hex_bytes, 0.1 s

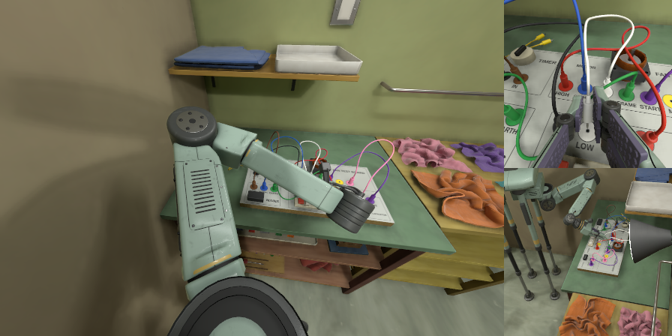R 196 442 397, -2 56 83, 100 0 3, 13. Base. Camera 513, 0 69 73, 100 0 0

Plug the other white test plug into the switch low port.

7D980D80A800800800E7C800800800
